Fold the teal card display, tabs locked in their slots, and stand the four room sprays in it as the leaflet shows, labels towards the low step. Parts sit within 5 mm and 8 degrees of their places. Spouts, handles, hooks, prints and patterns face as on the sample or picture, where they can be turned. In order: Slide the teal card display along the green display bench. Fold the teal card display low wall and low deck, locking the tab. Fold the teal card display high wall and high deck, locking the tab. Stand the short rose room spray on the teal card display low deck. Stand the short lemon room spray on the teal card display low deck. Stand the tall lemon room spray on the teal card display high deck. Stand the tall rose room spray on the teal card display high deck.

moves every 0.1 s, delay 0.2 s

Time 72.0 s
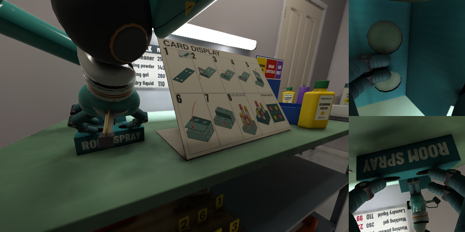C511 R465521317460561568410488457058t500462636i512538638m488538638e550443282 L431531371483595528450467580046t500533629i512470630m488470630e395453301 E517511

L510507484i500499501
L509506484497500499500i500499501m500497501
Rt500496502 L509505485495500498500t500494499i500498501
L508505486494500498500m500496501
Ri500504502 L508504486494501498500i500497501
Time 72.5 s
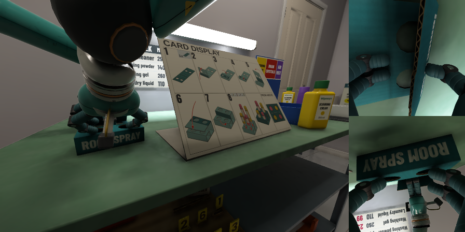C511 R465520317460561568410488457058t500462636i512538638m488538638e550443282 L436531364486596524449472581046t500533630i512470630m488470630e394452300 E517511

L507504487494501497500
Rt500496502 L505505492492500495500m500497501
L502506497491500495500m500498501
L501505499493500497500t500499500
L500504501t500501500m500499501
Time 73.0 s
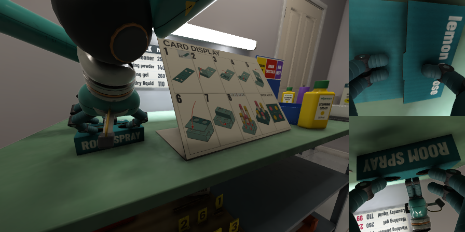C511 R465520317460561568410488457058t500462636i512538638m488538638e550443282 L440532358493599513448485584042t500527628i512469631m488468631e394452300 E517511

Rt500497502i500504501 L497501505496500498500t500502501
L494498509494500497500t500503501
L493495511493500496500t500504502i500501500m500501500
Rt500496502 L493494511493500496500t500504501m500502499
L494495511493500496500t500504502
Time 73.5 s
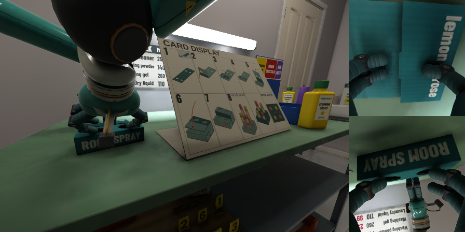C511 R465520317460561568410488457058t500463636i512538638m488538638e550443282 L438531360497600503447496585045t500529628i512468631m488467632e395453301 E517511

L494495510494500496500t500506504i500497503m500497503e508498505
Ri500503501 L495492508495500497500t500511513i500488515m500488515e507498505
L497490507497500498500t500528518i500482515m500483515e505498503
L497496506498500498500t500529513i500486509m500487509e504501504
Rt500495501 L497502505498500499500t500518505i500489503m500489503
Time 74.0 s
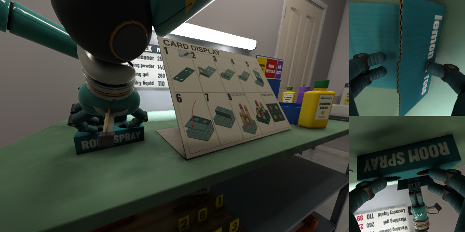C511 R465520317460561568410488457058t500463636i512538638m488538638e550442282 L436526364503600494447507585063t500539638i512460641m488459641e398453303 E517511

L497505504498500499500t500501499m500494501
L498505504498500499500t500496498
L499505502t500494498
L501504500
Rt500496502
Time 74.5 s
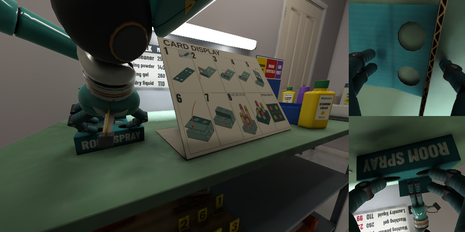C511 R465520317460561568410488457058t500462636i512538638m488538638e550442282 L435527366505599491447511584096t500558646i512446647m488446647e400454305 E517511

hold
hold
L503503495501500500500
L506502490
L504494492499500500500
L503485497498500499500
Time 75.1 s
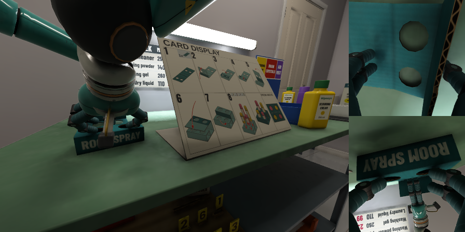C511 R465520317460561568410488457058t500462636i512538638m488538638e550442282 L436528364505599492447510584093t500556645i512446647m488446647e399454304 E517511

L503484496500500500500
Ri500503502 L504486494503500502500t500499500
L506489491504500503500
L507492489
L507494488501500501500t500497501
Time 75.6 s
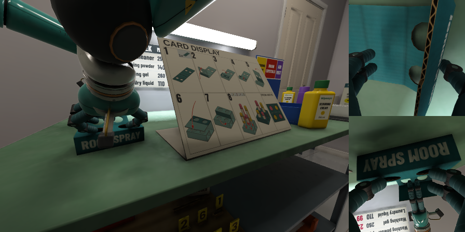C511 R465520317460561568410488457058t500462636i512538638m488538638e550442282 L438521361504600494447507585095t500557645i512446647m488446647e396450301 E517511

L508496487501500501500t500495501
Rt500496502 L508503487501500501500t500494501
L507511488501500501500t500492501
L507515489501500501500t500491501
L507513489501500501500t500491501
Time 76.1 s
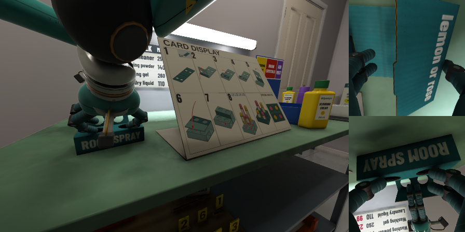C511 R465520317459561568410488457058t500462636i512538638m488538638e550443282 L442519354501600498447502585097t500560645i512446647m488446647e394449298 E517511

L506504491
Ri500503501 L504495493t500494501
L504489494
L504488494
L505489492498501499500
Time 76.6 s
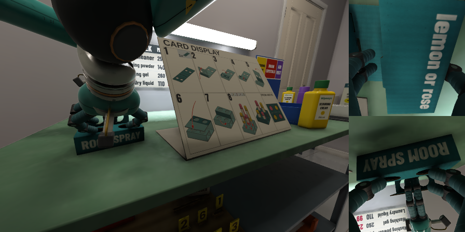C511 R465520317460561568410488457058t500462636i512538638m488538638e550442282 L445520350500600500447500585093t500556645i512446647m488446647e393448297 E517511

L506490491497501498500
L506491490497500498500
L506491490497500498500
L507491490496500498500
L506492491t500495500
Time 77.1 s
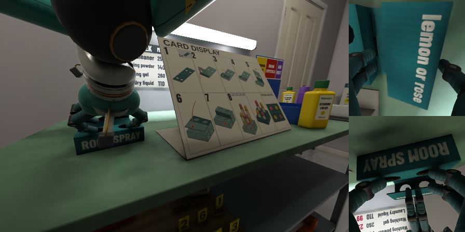C511 R465520317460561568410488457058t500462636i512538638m488538638e550442282 L448514345502600497447503585093t500555646i512446647m488446647e392447296 E517511

L504496494498500499500
hold
hold
hold
L502499498496500498500
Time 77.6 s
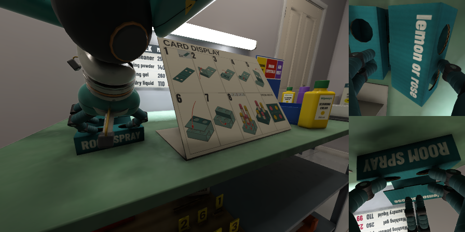C511 R465520317460561568410488457058t500462636i512538638m488538638e550442282 L450511342503600495447506585092t500555645i512446647m488446647e392446296 E517511

L503497496494500496500
L504497495493500496500t500496501
L504498494494500496500
L505500493496500497500
L505501492497500499500e501498500
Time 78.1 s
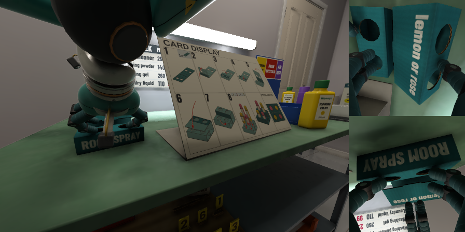C511 R465520317460561568410488457058t500462636i512538638m488538638e550442282 L451509340508599488448514584093t500555646i512446647m488446647e392446296 E517511

L506502491t500496500e501496499
L506503490
L506503491
L505503491
L505503492
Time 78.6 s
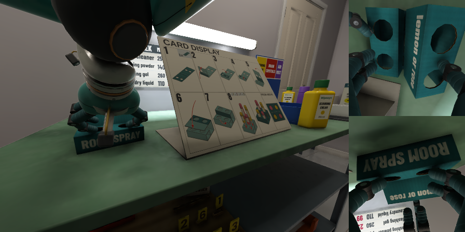C511 R465520317460561568410488457058t500462636i512538638m488538638e550442282 L454508335509599486448517584093t500556645i512446647m488446647e392445295 E517511

L505503492
L505503492
L505503493
L502503496t500496501
hold
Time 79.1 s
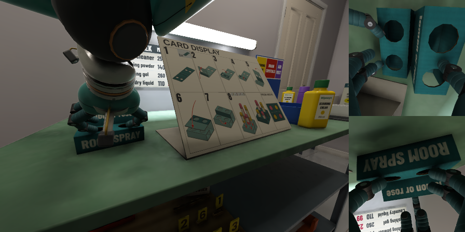C511 R465520317460561568410488457058t500462636i512538638m488538638e550442282 L457507331509599486448516584092t500555645i512446647m488446647e391444295 E517511

hold
Lt500498501
Lt500499501
hold
Lt500499500
Lt500501500
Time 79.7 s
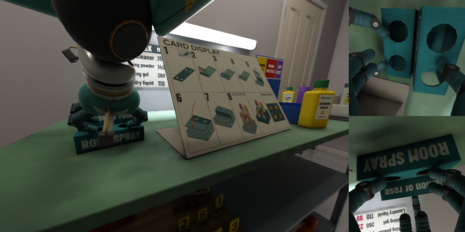C511 R465520317460561568410488457058t500462636i512538638m488538638e550442282 L457507330509599486448517584091t500554646i512446647m488446647e391444295 E517511

Rt500495502
Ri500502501 Lt500501500
hold
hold
hold
L499505501t500500499
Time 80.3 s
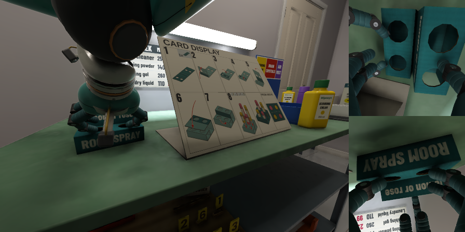C511 R465520317460561568410488457058t500462636i512538638m488538638e550442282 L457507330509599486448517584093t500555646i512446647m488446647e391444295 E517511

hold
L499506501
L500507501
L500508501t500499501
L499508501
L500508500498500499500
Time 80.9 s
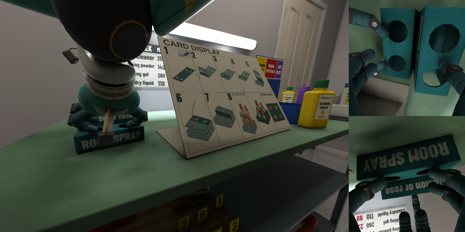C511 R465520317460561568410488457058t500462636i512538638m488538638e550442282 L457508330508599486448516584094t500557644i512446647m488446647e391444295 E517511

hold
Lt500495502
hold
Lt500493502
hold
L499506500t500492501
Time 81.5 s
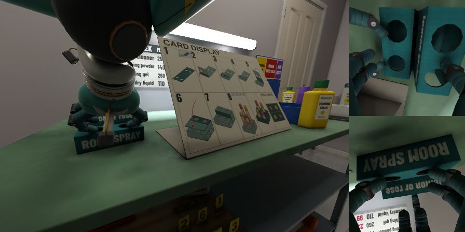C511 R465520317460561568410488457058t500462636i512538638m488538638e550442282 L457508330508599488447515584096t500559645i512446647m488446647e391444295 E517511

L500502500495500497500t500491501
L500498500493500496500
L500498500t500493501
hold
L500503501t500498500
L500505501t500499500
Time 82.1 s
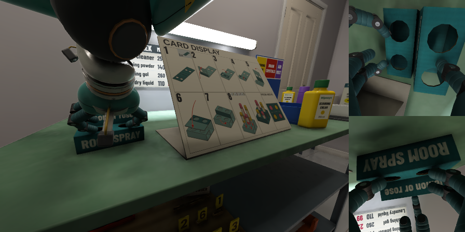C511 R465520317460561568410488457058t500462636i512538638m488538638e550442282 L458506329511598483448520583089t500552646i512446647m488446647e391444295 E517511

L500506501t500501500
L500506501t500502500
L499507501t500503500
Rt500496501 Lt500503500
L500507501t500503500
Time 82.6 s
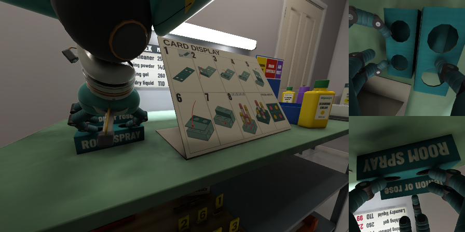C511 R465520317460561568410488457058t500462636i512538638m488538638e550442282 L458507330511598483448520583089t500552646i512446647m488446647e391445295 E517511

hold
Lt500501500
R500510500i500503501
Rt500496502
Lt500498501
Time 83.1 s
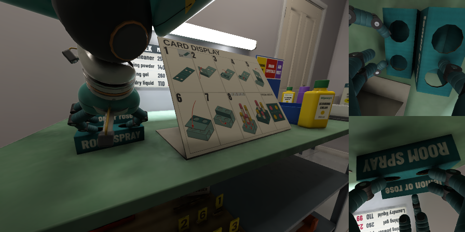C511 R465520317459561568410488457058t500462636i512538638m488538638e550442282 L458507330510598484448519583094t500557645i512446647m488446647e391445295 E517511

hold
L500503501t500497501
L500500501t500496501
L500500501
Lt500496501
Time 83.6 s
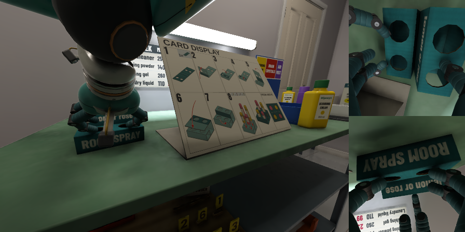C511 R465520317460561568410488457058t500462636i512538638m488538638e550442282 L458507330511598484448520583095t500558645i512446647m488446647e391445295 E517511

hold
Lt500497500
hold
hold
hold
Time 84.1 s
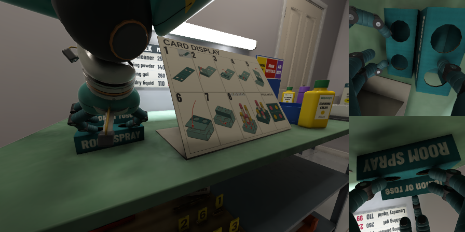C511 R465520317460561568410488457058t500462636i512538638m488538638e550442282 L458507330511598483448521583092t500555646i512446647m488446647e391445295 E517511

L499502502
Lt500499500
L499503502
L499504501
L500505501
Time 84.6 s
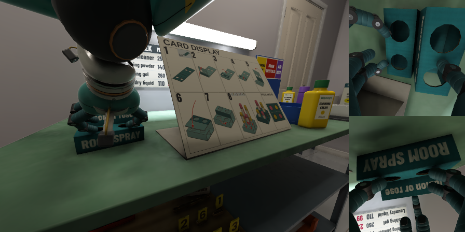C511 R465520317460561568410488457058t500462636i512538638m488538638e550442282 L457507330511598483448521583091t500554645i512446647m488446647e391445295 E517511

L500506500t500501500
L501506499
L501506498
L502507498t500500501
L502507497
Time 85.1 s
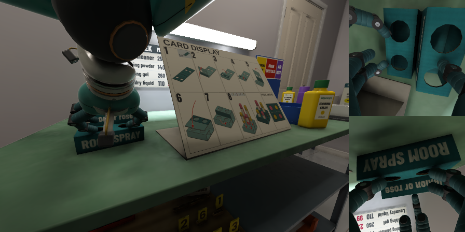C511 R465520317460561568410488457058t500462636i512538638m488538638e550442282 L458507329511598483448520583093t500556645i512446647m488446647e391445295 E517511

L502508497
Ri500502501 L501508498
L501508499t500496501
Lt500495501
Lt500494501
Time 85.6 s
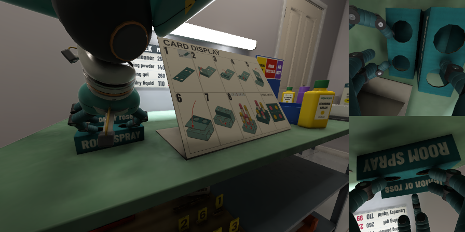C511 R465520317460561568410488457058t500462636i512538638m488538638e550442282 L458508328510598485448518583096t500559645i512446647m488446647e391445295 E517511

hold
Lt500493501
hold
Lt500492501
L501508498
L502509497t500491502
L503509494
L504509493t500489502
L503509494t500486502
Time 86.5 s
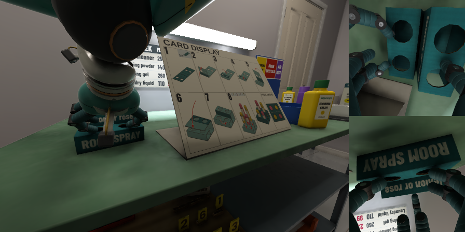C511 R465520317460561568410488457058t500462636i512538638m488538638e550442282 L459508328510598486447517583098t500561645i512446647m488446647e391445294 E517511

Lt500484502
Lt500483502
Lt500482502
Lt500481502
Lt500480501
Lt500479501
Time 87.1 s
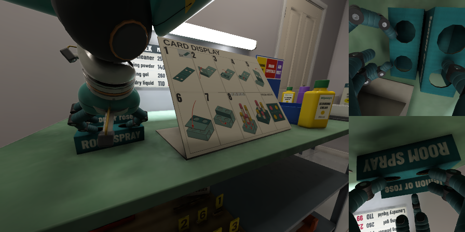C511 R465520317460561568410488457058t500462636i512538638m488538638e550442282 L459508327509599486447517583099t500562645i512446647m488446647e391445294 E517511

L502509496t500479501
L503510495t500480501
L504511493
Rt500496502 L504511493
L503510494t500487501
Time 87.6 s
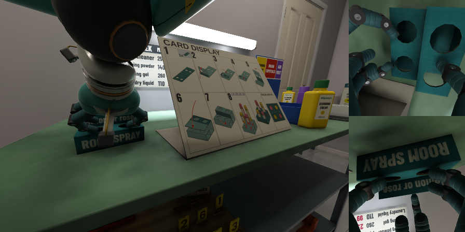C511 R465520317460561568410488457058t500462636i512538638m488538638e550442282 L460508326509599486447517583089t500552645i512446647m488446647e391445295 E517511

L503510495t500487501
hold
Lt500487502
Lt500487502
Ri500502502 Lt500488502
L501511498
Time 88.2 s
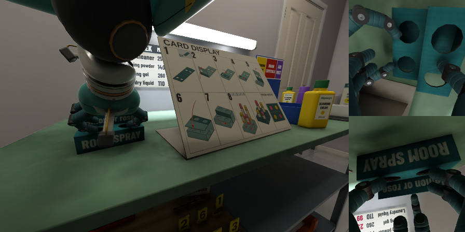C511 R465520317460561568410488457058t500462636i512538638m488538638e550442282 L461508325509599487447516583092t500555646i512446647m488446647e391444295 E517511

L499511501
Rt500496502 L497510505t500488501
L497510504t500490501
Lt500494501
Lt500497501
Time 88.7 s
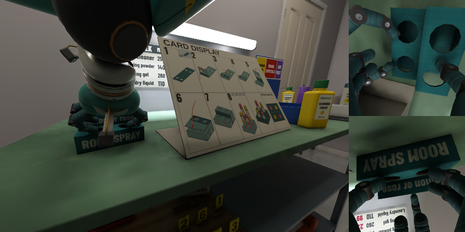C511 R465520317459561568410488457058t500462637i512537639m488538638e550442282 L460508327509599486447517583087t500549646i512446647m488446647e391445295 E517511

Ri500503501 Lt500499501
Lt500500501
Lt500501501
Lt500502500
L500506500t500504500
Ri500503500 L499501501t500505500
L500497501t500505500
L500496500t500506500
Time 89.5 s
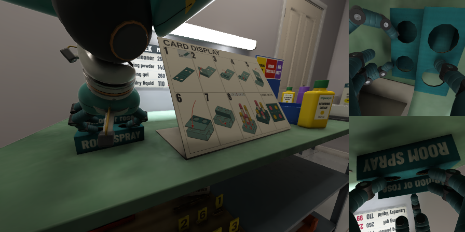C511 R465520317460561568410488457058t500462637i512538639m488538638e550442282 L460507326510598484448518583088t500551646i512446647m488446647e391445295 E517511

L500497500t500503500
L500499500t500501499
Ri500502501 Lt500499499
L500501501
Rt500495502
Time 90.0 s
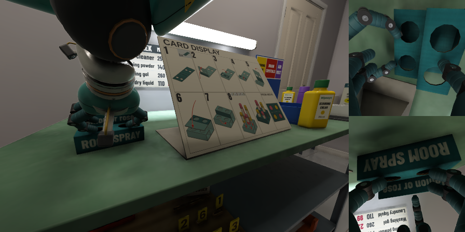C511 R465520317460561568410489458058t500463636i512538638m488538638e550442282 L460506326511598482448521583093t500555645i512446647m488446647e391445294 E517511

hold
L499501502
L496501506503500502500
L494501511506500504500
Ri500501501 L492500513507500504500
Rt500494502 L492501514507500504500
L491503515508500505500e501495499
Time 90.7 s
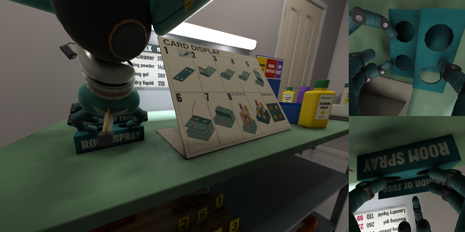C511 R465520317460561568410489458058t500463636i512538638m488538638e550442282 L458506329508599488447515584093t500555645i512446647m488446647e391444294 E517511

L490505517509500506500e502496500
L489506518509500506500
L489508518509500506500
Ri500502501 L492508513506500504500
L496509507
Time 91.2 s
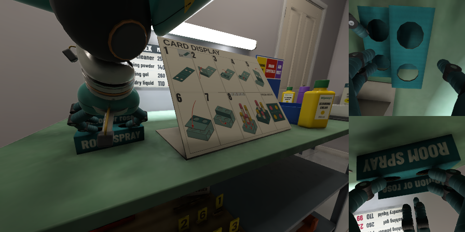C511 R465520317460561568410488457058t500462636i512538638m488538638e550442282 L453507337498600503447496585093t500555645i512446647m488446647e391443294 E517511

Rt500495502 L497508505
L497507505
L496508507i500501500
L495509508i500503500
L495508507i500505501
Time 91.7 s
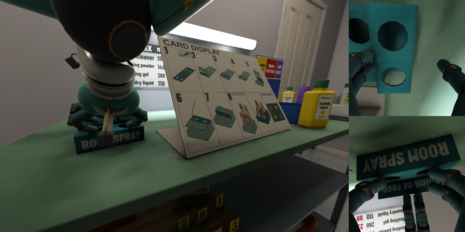C511 R465520317460561568410488457058t500462636i512538638m488538638e550442282 L451510341496600507447492585096t500555645i512442646m488443646e391444295 E517511

L496507505i500508501m500508502
Li500511502m500510502
Li500512502m500512502
Li500513502m500513502
Li500514502m500513503
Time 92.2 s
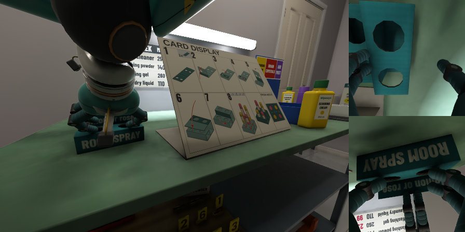C511 R465520317460561568410488457058t500462636i512538638m488538638e550442282 L450511342497600506447494585100t500555645i512439645m488439645e391445295 E517511

Li500514502m500513503
Li500513502m500513502
Li500512502m500512502
Li500511502
hold
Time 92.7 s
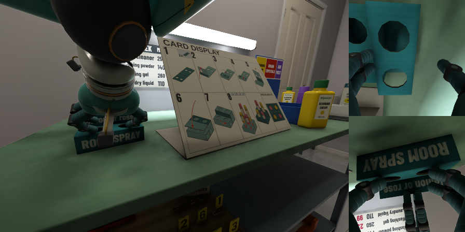C511 R465520317460561568410488457058t500462636i512538638m488538638e550442282 L450511342497600506447494585093t500555645i512446646m488445647e391445295 E517511

hold
Li500508501
Li500507501m500507501
L497506505i500506501m500506501
Rt500496501 L496506506
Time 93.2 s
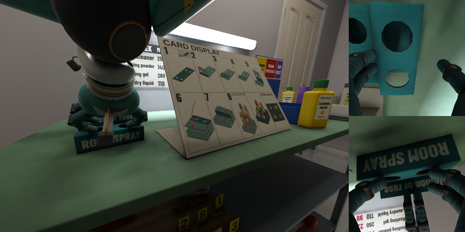C511 R465520317460561568410488457058t500462636i512538638m488538638e550442282 L450511342497600506447493585091t500555645i512448647m488448647e391445295 E517511

Li500505501m500505501
hold
L497506504i500505501m500505500
Ri500502501 Li500505501m500504500
Li500505501
Li500505501
Li500505501
R500511500t500496502 L499502501
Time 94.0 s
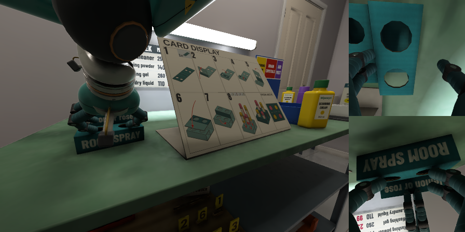C511 R465520317459561568410488457058t500462636i512538638m488538638e550442282 L449511343497600506447493585092t500555645i512446647m488446646e391445295 E517511

R500512500 L500498499501500501500m500505501
L504492494497500498500m500504501
L508486487491500495500i500503500
L511487483489500493500i500498499m500498500
L512493482489500493500i500496499m500496499
L511498482489500494500i500495499m500496499
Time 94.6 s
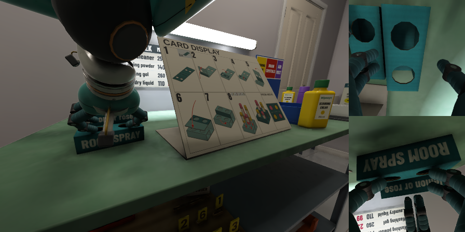C511 R465520317460561568410488457058t500462636i512538638m488538638e550442282 L452507338501600498447502585088t500555645i512451648m488450647e391444294 E517511

L511499483490500494500
L509502488493500495500
L504507494m500499500
L502510497
L502510496
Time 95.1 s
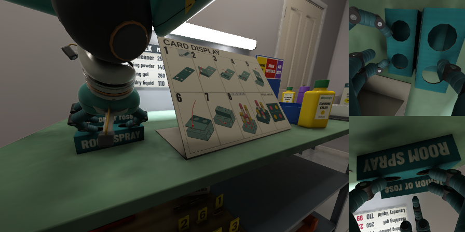C511 R465520317460561568410488457058t500462636i512538638m488538638e550442282 L458506329511598482448521583093t500555645i512446647m488446647e391445295 E517511

L504509494
L505510492
L504509493
Lt500492502
Ri500501501 L501508498t500488503
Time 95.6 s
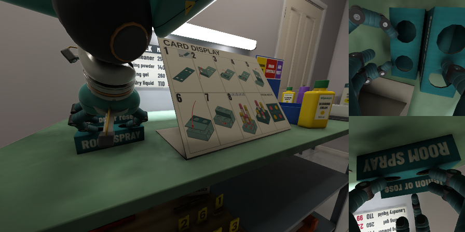C511 R465520317460561568410488457058t500462636i512538638m488538638e550443282 L460508326510598485448518583101t500564644i512446647m488446647e391445295 E517511

Lt500486503
L499505501t500484503
L497501504t500482503
L496494505t500483502
L497487505t500489501
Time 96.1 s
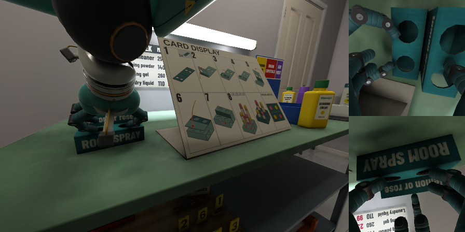C511 R465520317460561568410488457058t500462636i512538638m488538638e550442282 L460507326510598485448518583096t500559645i512446647m488446647e391445295 E517511

L498487504t500502500
L499494503t500508499
Lt500509499
hold
Rt500495503i500500502
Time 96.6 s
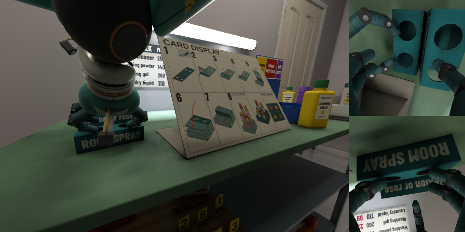C511 R465520317460561568410488457058t500462636i512538638m488538638e550442282 L459503328511598482448521583089t500552646i512445647m488446647e391444294 E517511

L498507503
L497515505e501500501
L498517503
R500513500 L501514499
Ri500501501 L503511495
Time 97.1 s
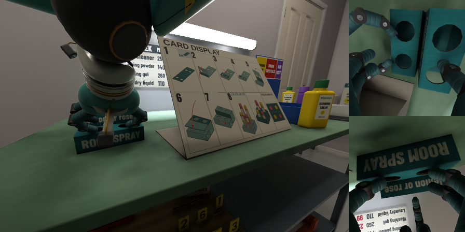C511 R465520317460561568410488457058t500462637i512538639m488538638e550442282 L458507329511598482448521583093t500555646i512445647m488446647e391444295 E517511

L505512492
Rt500496501 L504511493
Ri500501500 Lt500493501
Lt500490502
Lt500488502
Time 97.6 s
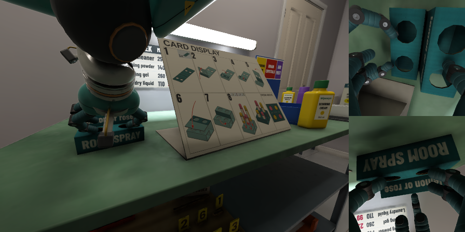C511 R465520317460561568410488457058t500462637i512537639m488538638e550443282 L460508327510599486447517583101t500563644i512445647m488446647e391444295 E517511

Ri500501501 Lt500487503
Rt500495502 Lt500485503
Lt500484503
L501510498t500483503
L501510498t500481502
L501510498t500481502
Lt500480502
Lt500480502
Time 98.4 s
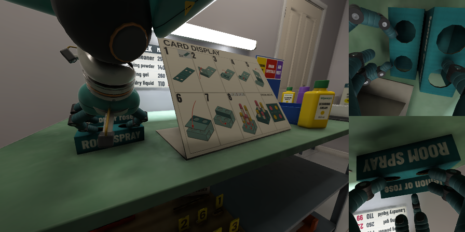C511 R465520317460561568410488457059t500462636i512538638m488538638e550443282 L459508327509599487447516583099t500561645i512445647m488446647e391444294 E517511

Lt500480502
Lt500481502
Rt500496502
hold
Lt500489501
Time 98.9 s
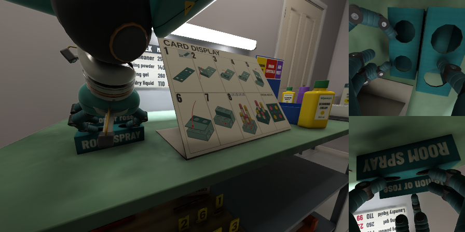C511 R465520317460561568410488457058t500462636i512538638m488538638e550443282 L459508327509599487447516583089t500552646i512445647m488446647e391444294 E517511

Lt500492501
L501508498t500493501
L500503500t500495501
L499499502t500496501
L498495503t500498500
